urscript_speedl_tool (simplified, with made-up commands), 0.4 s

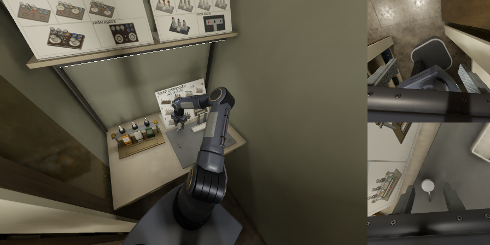R -33 726 607, 0 100 0, 84 0 -54, 50. L -411 388 -215, 0 100 0, -19 0 98, 110. Base. Head -45 48. Camera 778, 0 75 66, 100 0 0

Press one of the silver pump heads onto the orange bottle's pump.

right: speedl(in_tool([0.003, 0.000, 0.033, 0.00, 0.00, 0.00]), a=5)
right: rq_move(139)
left: speedl(in_tool([0.000, 0.000, 0.000, 0.00, 0.00, 0.00]), a=5)
left: rq_move(0)
set_base([0.000, 0.000, 0.000])
set_head([0.00, 0.00])
